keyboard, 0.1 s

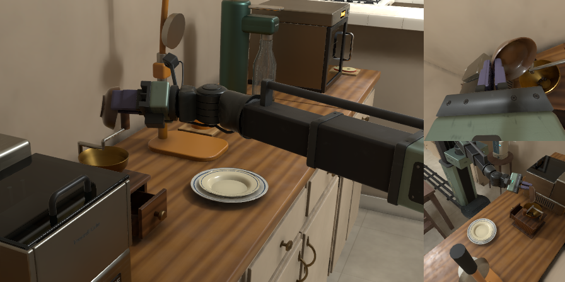R -175 341 1039, -100 2 8, 7 62 78, 7. Camera 627, 1 38 93, 100 -2 0

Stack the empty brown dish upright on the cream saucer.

> d16 f7 w4 i7 q1 l3 x1
